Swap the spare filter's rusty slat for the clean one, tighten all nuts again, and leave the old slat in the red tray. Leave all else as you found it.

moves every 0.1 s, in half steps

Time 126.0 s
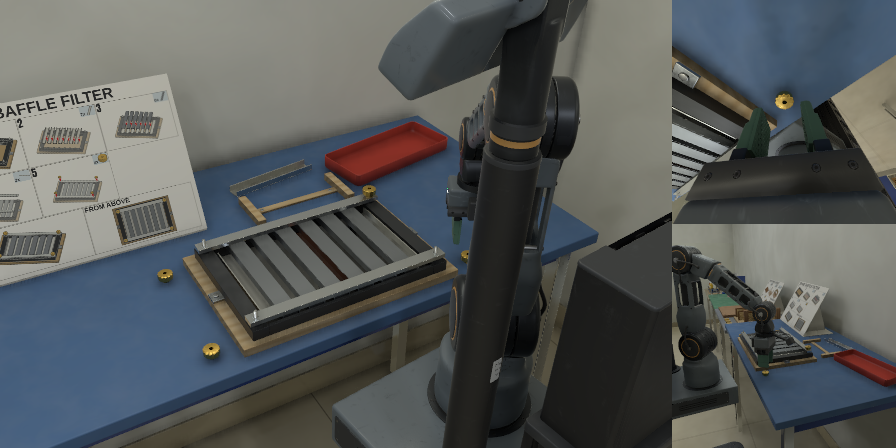C534 R560682511500600500600500493040e555589437

R464434531500560500500
R450464544500580500500
R443490548500590500500
R440500549500594500500
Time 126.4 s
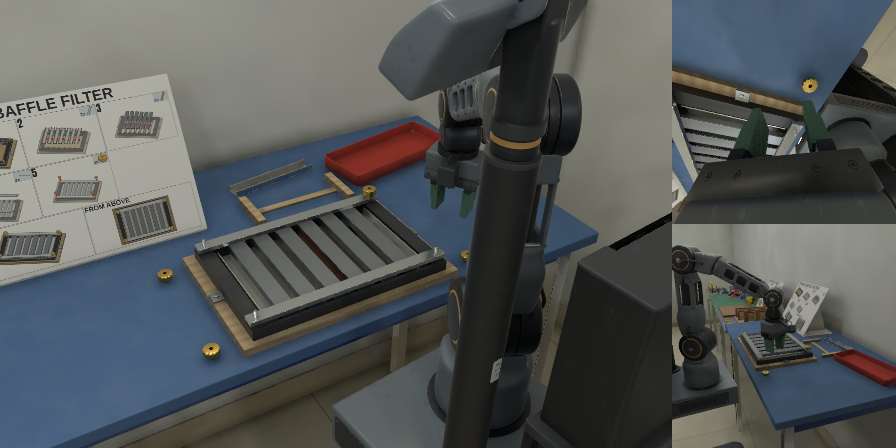C534 R550671519500600500580500441044e556589441

R440502549500596500500
R440502549500596500500
R440502549500594500500
R440502549502594501500
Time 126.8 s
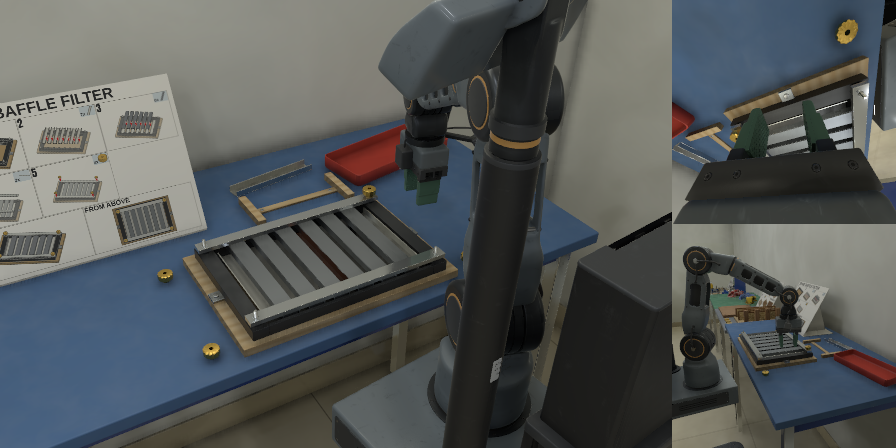C534 R537670530501600500521499402044e553590453

R440502549502596501500
R440502549500596500500
R440502549500594500500
R444502544502586501500
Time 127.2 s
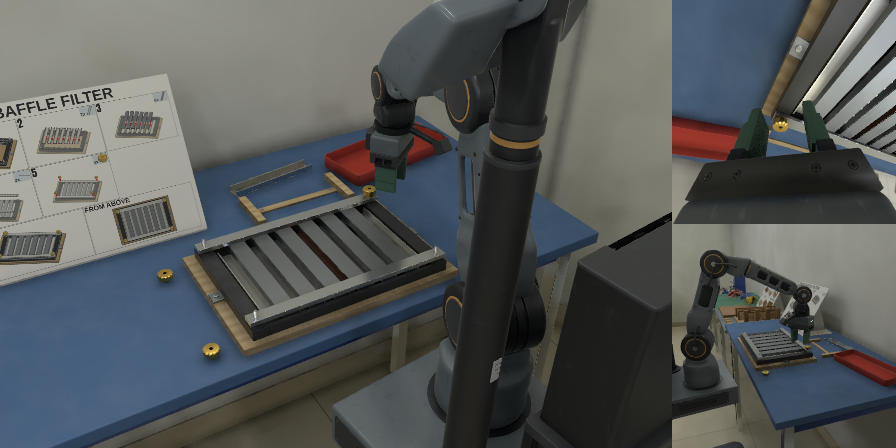C534 R524670541500600499452500412044e548593465

R452504538502576501500
R467512528502554501500
R479522517500532500500
R491518508500516500500
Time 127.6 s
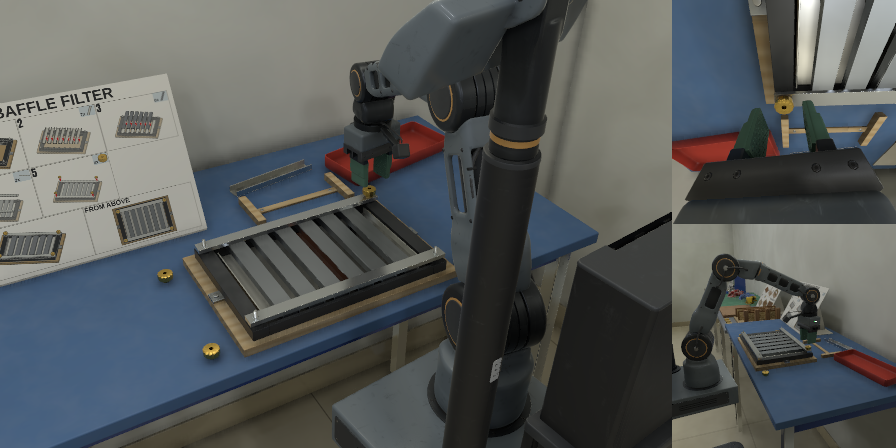C534 R517672547500600500421500438044e545596472

R498512501
R501506498
hold
hold
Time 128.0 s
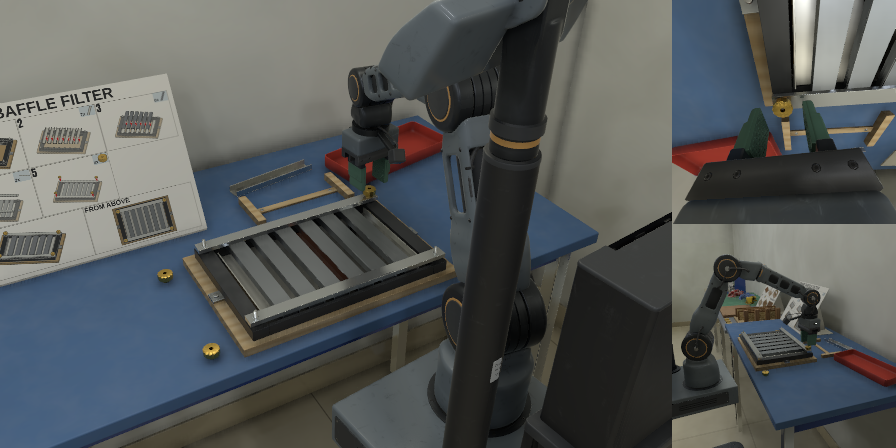C534 R516675547500600500419500442044e544596472

hold
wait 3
R502514501500500500492
R502528501
R501530502
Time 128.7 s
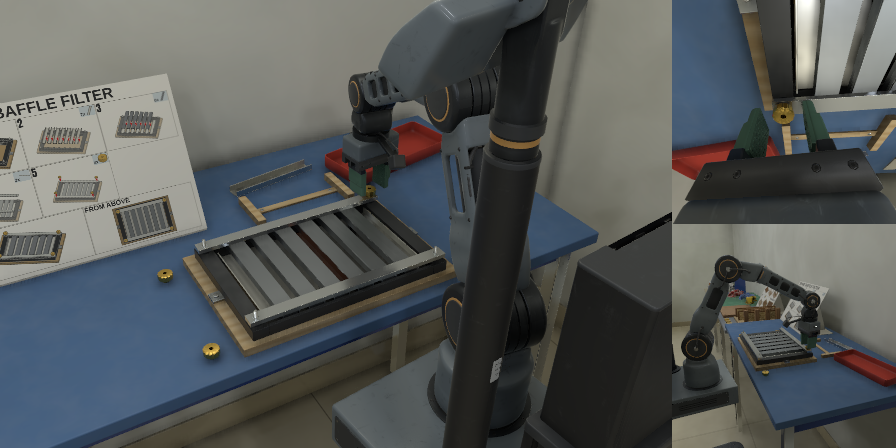C534 R516679547500600500419500442044e544597473

R502524501
R502514501
R500504500500500500462
hold
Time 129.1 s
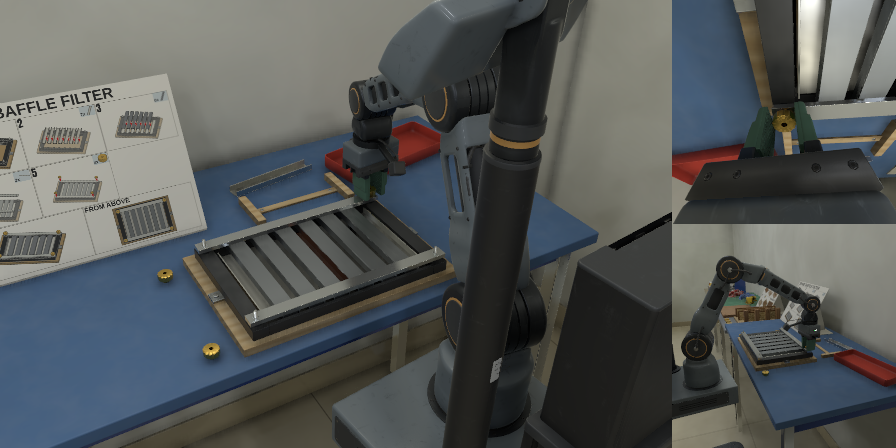C534 R517681547500600500419500442025e544598475

R500500500
hold
R500500500500492500500
R500500500500452500500
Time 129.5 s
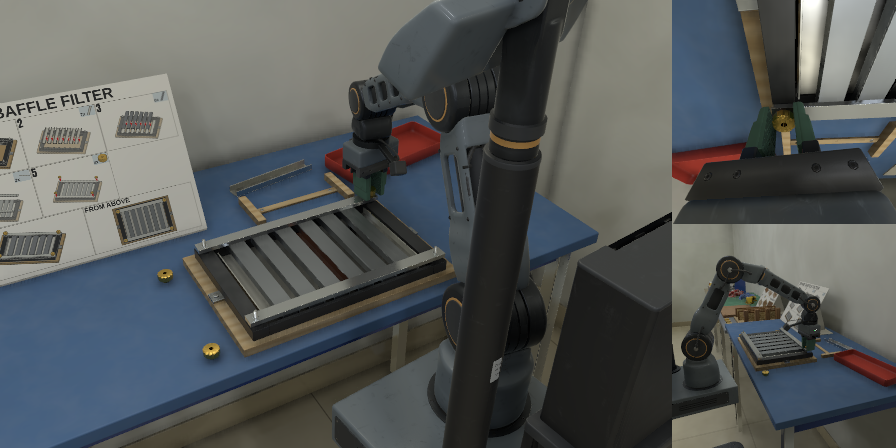C534 R517681547500600500423500436025e544598475

R500500500500410500500
R500500500499390502500
R500500500499388502500
R500500500499388502500
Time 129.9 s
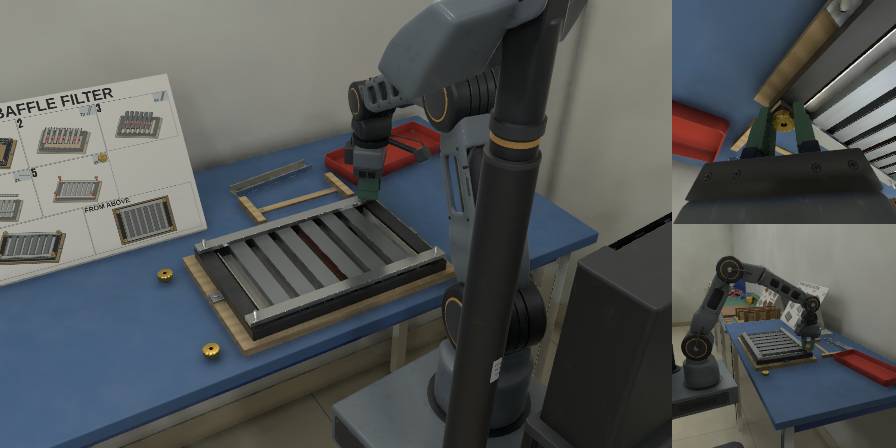C534 R517681547500600500493500400025e544597474

R500500500499386502500
R500500500499386502500
R500500500499388502500
R500500500498388499500
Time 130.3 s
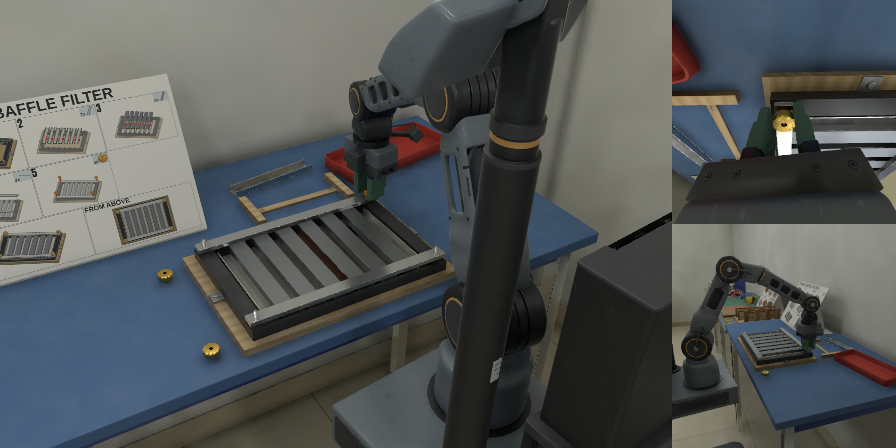C534 R517681547500600501563501422025e544597474

R500500500500386500500
R500500500500386500500
R500500500498388499500
R500500500498388499500
